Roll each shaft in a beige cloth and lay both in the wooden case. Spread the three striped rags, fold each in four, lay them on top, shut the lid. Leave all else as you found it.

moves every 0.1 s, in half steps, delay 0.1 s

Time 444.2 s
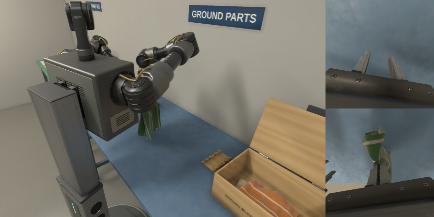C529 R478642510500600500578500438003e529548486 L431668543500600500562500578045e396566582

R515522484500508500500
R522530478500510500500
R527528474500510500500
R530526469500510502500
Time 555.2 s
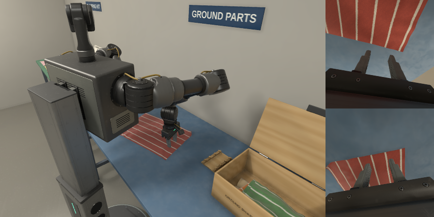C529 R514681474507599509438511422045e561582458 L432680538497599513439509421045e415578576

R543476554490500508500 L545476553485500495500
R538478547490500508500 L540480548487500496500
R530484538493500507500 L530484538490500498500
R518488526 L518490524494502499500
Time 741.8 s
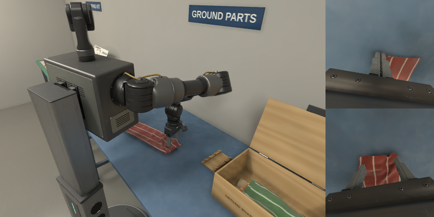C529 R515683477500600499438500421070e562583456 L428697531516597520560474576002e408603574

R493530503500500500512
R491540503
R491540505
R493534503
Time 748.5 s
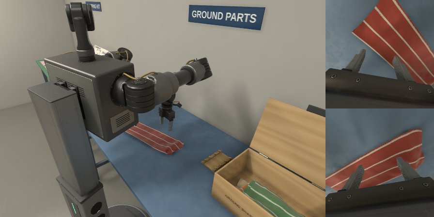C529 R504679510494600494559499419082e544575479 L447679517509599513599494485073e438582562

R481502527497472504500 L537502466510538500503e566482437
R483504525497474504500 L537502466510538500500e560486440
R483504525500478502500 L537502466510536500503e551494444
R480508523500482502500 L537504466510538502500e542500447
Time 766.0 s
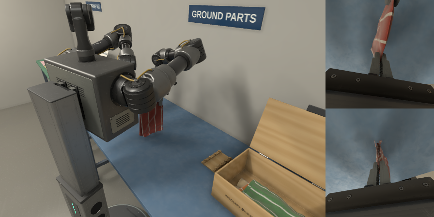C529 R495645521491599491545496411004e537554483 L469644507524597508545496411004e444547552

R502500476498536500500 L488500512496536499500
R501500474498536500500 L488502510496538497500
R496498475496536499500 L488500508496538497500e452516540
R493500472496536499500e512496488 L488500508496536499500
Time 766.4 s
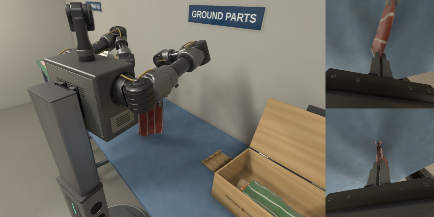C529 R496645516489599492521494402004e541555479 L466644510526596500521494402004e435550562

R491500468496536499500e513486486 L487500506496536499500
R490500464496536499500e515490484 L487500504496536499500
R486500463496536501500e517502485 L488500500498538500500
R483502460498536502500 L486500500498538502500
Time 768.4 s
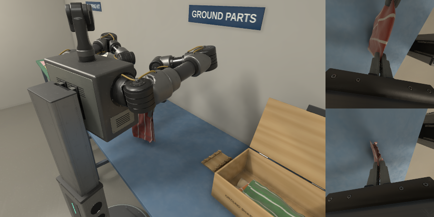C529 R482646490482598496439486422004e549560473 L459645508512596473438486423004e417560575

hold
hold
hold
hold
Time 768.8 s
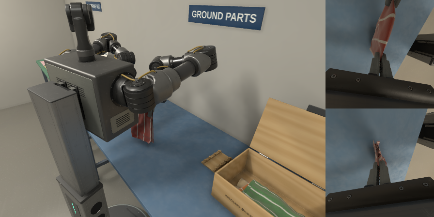C529 R482646490482598496439486422004e549560473 L459645508512596473438486422004e417560575

hold
hold
hold
hold
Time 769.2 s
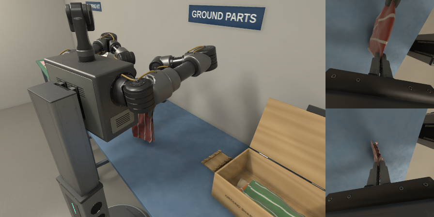C529 R482646490482598496439486422004e549560473 L459645508512596473438486422004e417560575

hold
hold
hold
hold
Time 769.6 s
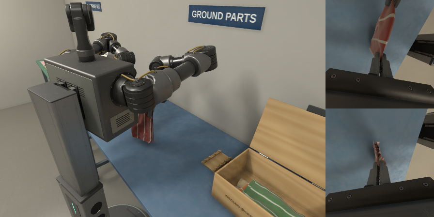C529 R482646490482598496439486422004e549560473 L459645508512596473438486422004e417560575

hold
hold
hold
hold
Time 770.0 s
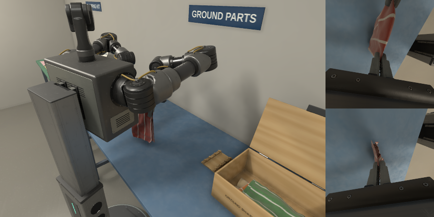C529 R482646490482598496439486422004e549560473 L459645508512596473438486422004e417560575

hold
hold
hold
hold
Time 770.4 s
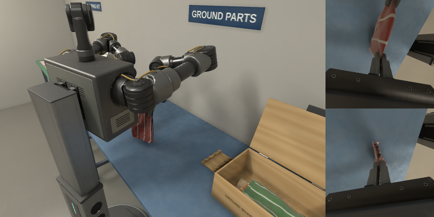C529 R482646490482598496439486422004e549560473 L459645508512596473438486422004e417560575

hold
hold
hold
hold
hold
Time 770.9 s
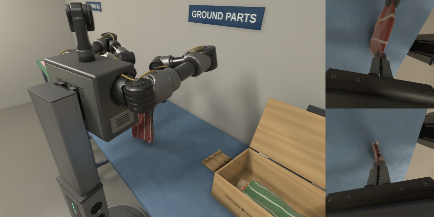C529 R482646490482598496439486422004e549560473 L459645508512596473438486422004e417560575

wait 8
R502510502502500498500 L502510502
R503520505 L503520505502500498500
R506524509502500498500 L506524509e502512502
R512520514 L510522514502500498500
R518520522 L517520521
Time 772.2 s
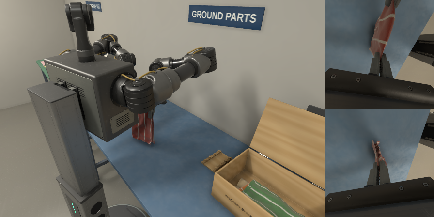C529 R482649491483598497439487422004e549562473 L459648509513596474438487422004e417562575

R524518527e505508495 L521518528
R527516533e503502496 L527516533
R526516535e507504495 L526516535
R526518535 L526518535
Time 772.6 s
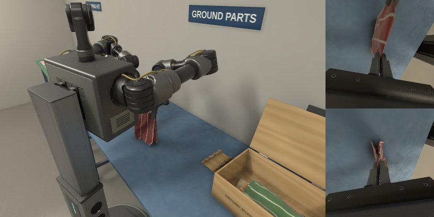C529 R487652496483598497439487422004e550564473 L463652514513596474439487422004e416565575

R527520533 L527520533
R527522533 L527524533
R525528531500500502500 L527528531498500500500
R523534529498500502500 L523532531498500502500
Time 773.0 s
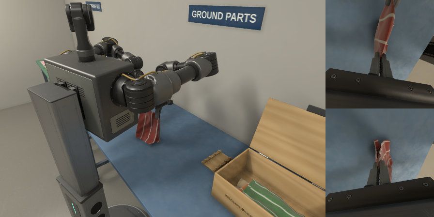C529 R492656503483598497439487422004e550567472 L469656521513596474438487422004e416568576

R523538529498500502500 L521536528497500504500
R521540528496500501500 L521540528497500504500
R521538528497500504500 L522540526496500501500
R520538526497500504500 L522540526496500501500
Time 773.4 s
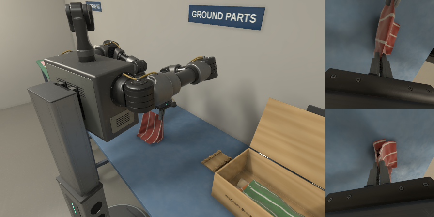C529 R497664509481598495439484422004e550572473 L473663527511596472439484422004e417573575

R520540526497500504500 L520540526
R520540526496500501500 L520538526497502504500
R522540526498500502500 L522538526497502504500
R521538528498500502500 L522538526495500503500
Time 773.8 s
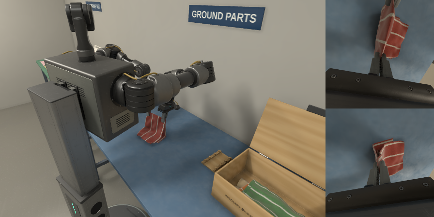C529 R501672514479597492440481423004e548578475 L477671532509595470439482423004e419578574

R522538526497500504500 L520540526
R520538526 L520540526496500501500
R520538526498502502500 L520538526
R520540526496502501500 L522538526497500504500
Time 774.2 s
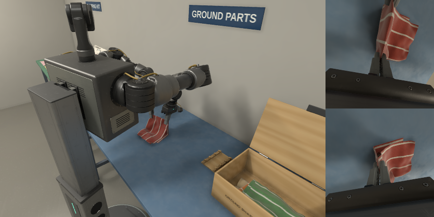C529 R505679519477597490440478423004e545583478 L482679538507594467439478424004e423584572

R522540526495500503500 L522540526497500504500
R520536526 L520536526495500503500
R518530524498500502500 L516530523
R513524519498500502500 L515524517498500502500
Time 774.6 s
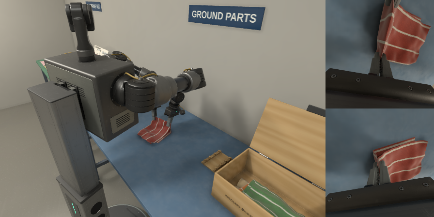C529 R509687525475596487441475424004e539588482 L486687543505593465440475424004e429589568

R510518514498500502500 L512518514498500502500
R510516512498500502500 L510516512497500504500
R512516512495500503500 L510516512497500504500
R512516514495500503500 L510516512495502503500
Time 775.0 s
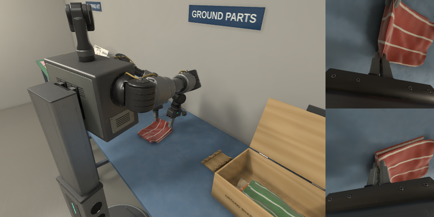C529 R512691528474595486441472424004e533592485 L488691546504593463441472425004e433592564

R512516514495500503500 L510516514495500503500
R510516514 L512514514495500503500
R508514514498500502500 L510514512
R506508509 L506508509
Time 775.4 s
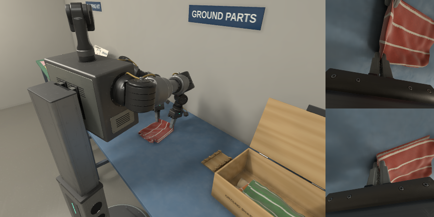C529 R514695531471594482442468425004e525596489 L490694549502592460441468426004e438595559

hold
hold
L500502500500500502500
hold
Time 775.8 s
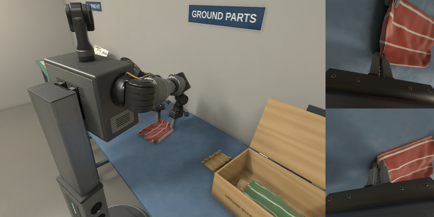C529 R514695532471594482442468425005e521597490 L491695550501592460441468426004e440596557

hold
L500500500
R500502500500500500509 L500500500500500498510
R504502503505500497500 L501502504505500495500
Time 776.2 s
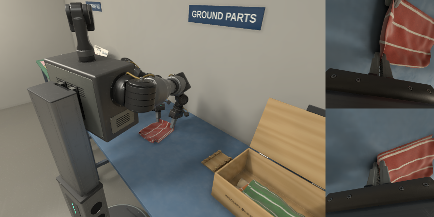C529 R515696532471594482442468425005e521597490 L491695550501591459441467426004e441596556

R507504507510500492520 L505502507510500492517
R508502510514500488500 L508500510514500488500
R508498512519500485513 L510498510519500487510
R508496512521500485500 L508498510521500485500
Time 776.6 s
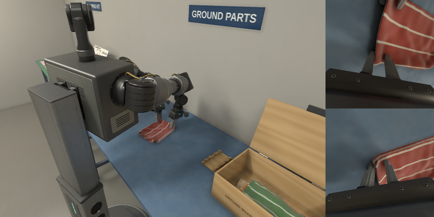C529 R516696533475596487441474424025e526596488 L492696551505593465440475424025e437595560

R508496512521500485507 L508496510519500485507
R506496509517500487500 L506496509517500487500
R505496507512500490500 L505496509512500490500
R503496505507500495500 L504498503507500493500
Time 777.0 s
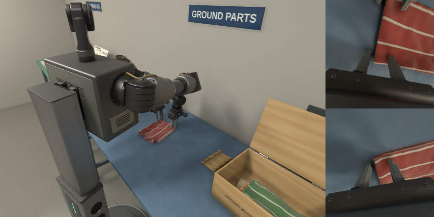C529 R517695535485599500439491421042e535593483 L494695553514596477438491422042e432593565

hold
hold
hold
R500490498 L497486504
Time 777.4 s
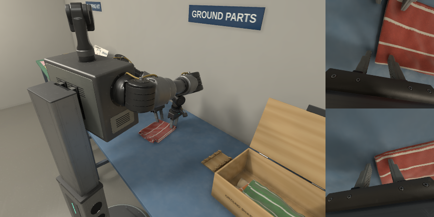C529 R518695536487599503439495421042e536593482 L494695554517597480438495422042e430593566

R500482498 L493472505
R500484500 L490458508
R498492500500500500503 L484456509
R498488500 L469458515504500503500
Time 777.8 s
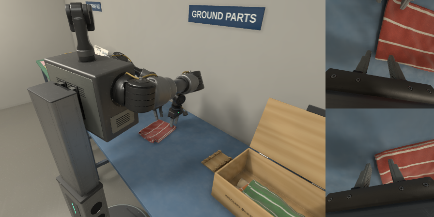C529 R518693536487599503439495421042e538591482 L493689555517597480438495422042e429589568

R500478500500500500504e506480499 L454464518507500507500
R500474500e506474501 L435464523510500510500
R498474500 L420462524512502512500
R491484503498500498500 L408460528514502513500
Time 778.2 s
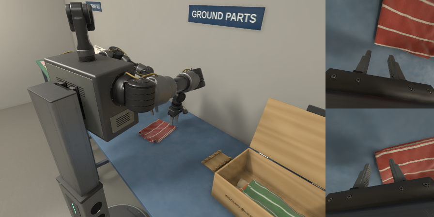C529 R518689536487599503439495421046e538588482 L483681559513598486438497421042e423582572

R480492509496500497503 L403460529516502515500
R473498514495500495500 L401460529516500515500
R473498515495500495500 L401462529516500515500
R471500513495500493500 L400466525510500510500e436458519
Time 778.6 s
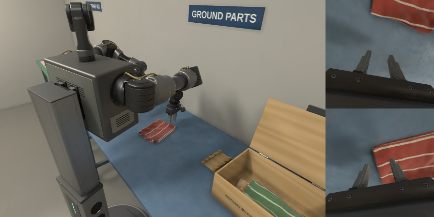C529 R514687538490599501439494421049e535587485 L464673565504600496438499422042e412573577

R471500513495500493504 L399470521505500507500e421462520
R471500513495500493500 L395474518e409470518
R473498514495500495500 L398478516
R475498514495500495500 L396480514
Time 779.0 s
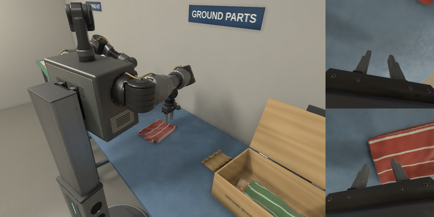C529 R508687540494600497438494422053e527587490 L444668569500600500438500422042e397565581

R477498512497500495500 L398478512500500500500
R484500507 L398480512
L403480511e389506494
L415482511
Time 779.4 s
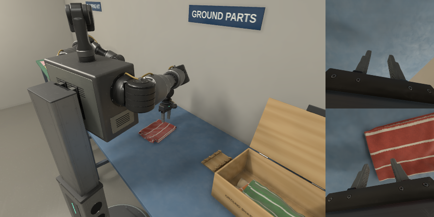C529 R505687542496600495438494422053e520588493 L423664572500600500438500422042e375562583

L427486509
L446490509
L460492505
L479494502
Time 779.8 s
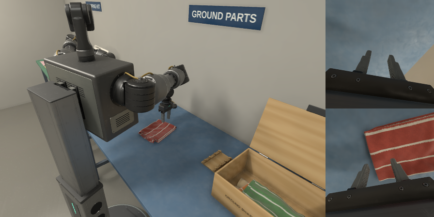C529 R504687542496600495438494422053e520587493 L410661573500600500438500422042e358563580

hold
hold
hold
hold
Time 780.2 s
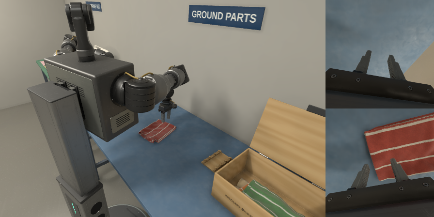C529 R505687542496600496438494422053e520587493 L408660574500600500438500422042e354563580

R500510500
R500520500498500500500
R498528500
R500528502
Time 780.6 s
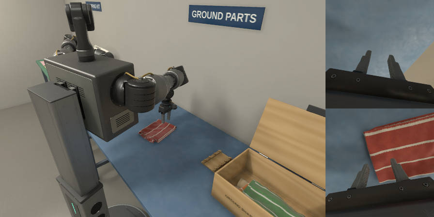C529 R505689542496600495438494422053e519589493 L408660574500600500438500422042e355563580

R500526500
R500522500
R500518500
R500518500
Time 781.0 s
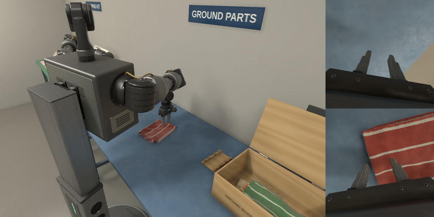C529 R505694543496600495438493422053e516593494 L408660574500600500438500422042e355563580

R500518500
R500514500
R500510500
R500506500
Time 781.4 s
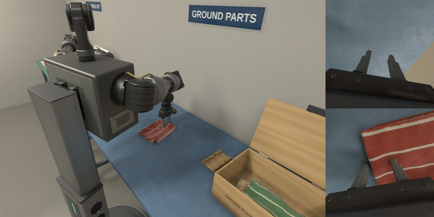C529 R504697543496600494438493422053e514596494 L408660574500600500438500422042e355563580

hold
hold
hold
R498506498500500500497
R497506495500500500492
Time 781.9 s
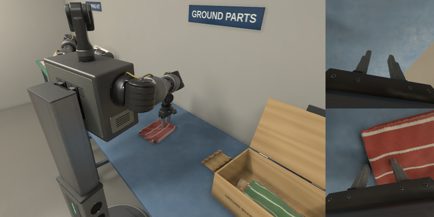C529 R504697543497600495438494422053e514596494 L408660573500600500438500422042e355563580

R495504493 L500500500
R495504493498500502488
R497504493
R497504495500500500495
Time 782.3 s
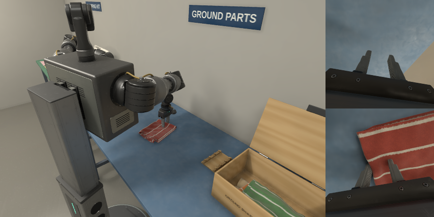C529 R504698542496600495438494422040e515596494 L408660573500600500438500422042e355563580

R495504493
R497506493500500500495
R497506493
R497506495500500500496
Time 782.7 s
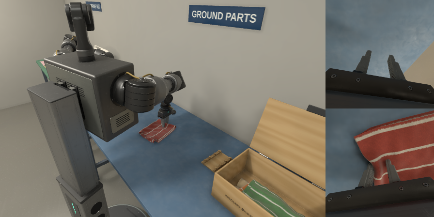C529 R503697541496600495438494422030e516596493 L408660573500600500438500422042e355563580

R497506493
R497506493500500500495
R497506493
R497506495500500500495
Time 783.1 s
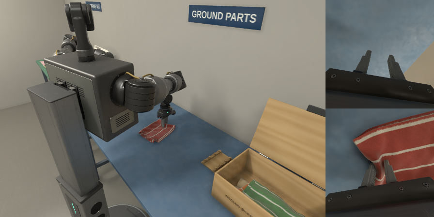C529 R502697540496600495438493422022e516595493 L408660573500600500438500422042e355563580

R497506493
R497506495500500500496
R497506493
R497506493500500500493
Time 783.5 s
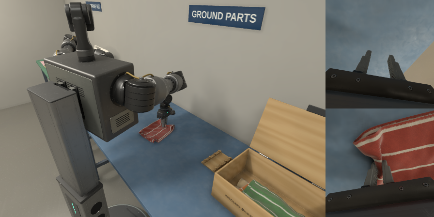C529 R502697539496600495438493422013e517595493 L408660573500600500438500422042e355563580

R494506491500500500493
R492506488
R494506489
R497506493
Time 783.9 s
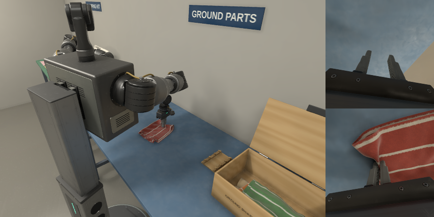C529 R501697538496600495438494422005e519595492 L408660573500600500438500422042e355563580

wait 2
R498502498 L500496500
R498490498e498482502 L500484500e502482500
R500470498e500464500 L502466500e502466500
R500450500e502450500 L502450500e502452500
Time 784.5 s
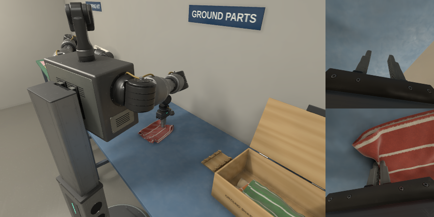C529 R500697537496600495438493422004e519594492 L408659574500600500438500421042e354562579

R500446498e506450499 L498446498e498452500
R500456498e502456498 L498454498e498458500
R500458498e500458498 L500460498e500460500
R500458500e500456500 L502458500e502456500
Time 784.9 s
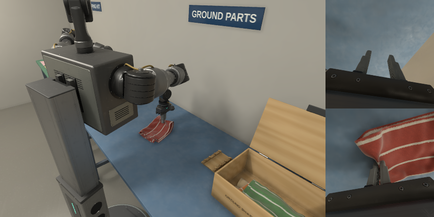C529 R500687537496600495438494422004e520585492 L408649573500600500438500422042e354553579

R500460500e500460500 L502462500e502460500
R500472500e496468499 L500470500e502466500
R500484500e494482499 Le504478503
hold
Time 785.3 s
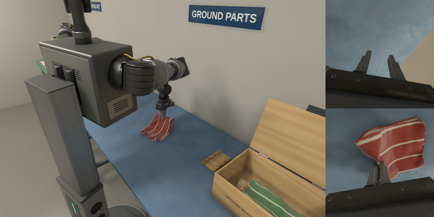C529 R500680537496600495438493422004e519577492 L408642574500600500438500422042e354545579

hold
hold
L500498500
hold
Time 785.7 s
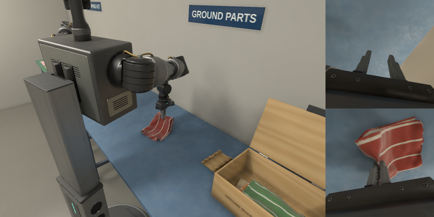C529 R500679537496600495438493422004e519576492 L408642574500600500438500422042e355544580

R500498498
R499492496502498498500
R497482491
R494468487504498499500
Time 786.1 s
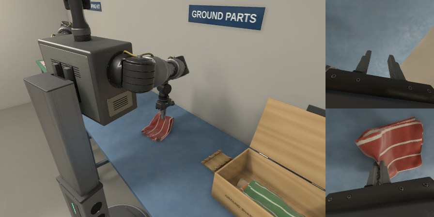C529 R500679537496600495438494421004e519576492 L408641574500600500438500422042e355544580

R491458480506496501500
R490450478506496501500
R490450476506496501500
R490450476506496499500
